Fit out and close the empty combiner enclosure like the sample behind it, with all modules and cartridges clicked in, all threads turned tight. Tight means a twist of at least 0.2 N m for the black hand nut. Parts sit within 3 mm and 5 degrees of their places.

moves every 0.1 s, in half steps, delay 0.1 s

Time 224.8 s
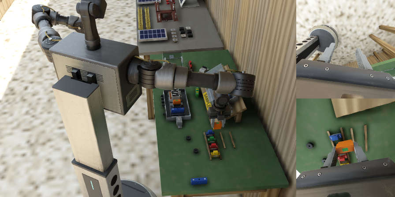C541 R574816547501600500600499504044e584708499 L392785654500600500557500582059e336694659

R413486592
R413484595
R412484596e485502627
R414484597
R414484597499500502500
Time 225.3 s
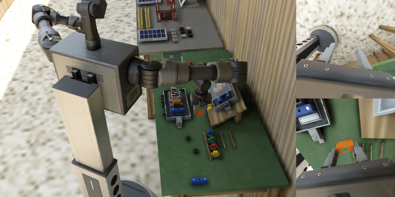C541 R553812570501600500600499504044e583711527 L392785654500600500557500582059e337694659

R413486595
R415486593
R418496591
R425510583
R451530552e457522563
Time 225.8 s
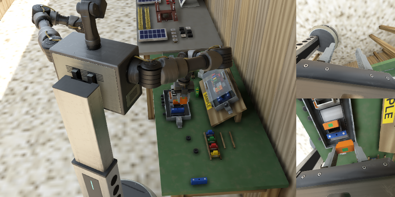C541 R532809594500600500600500504044e572712558 L392785654500600500557500582059e337694659

R478540524e475526529
R498530503e492520505
R502514497e498510499
Re501500498
hold
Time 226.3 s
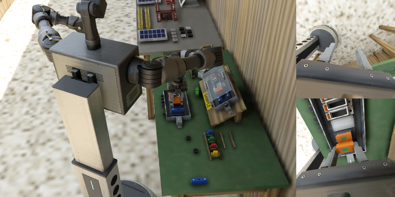C541 R525816601500600500600500504044e566717566 L392785654500600500557500582059e336694659

hold
hold
R501512498
R500522496500502500500
R500526496
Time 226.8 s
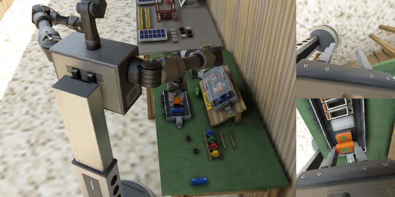C541 R525816601500600500600500504044e566717566 L392785654500600500557500582059e336694659

R501518498
R499510502501500498500
R498506503
R499510502
R500514500
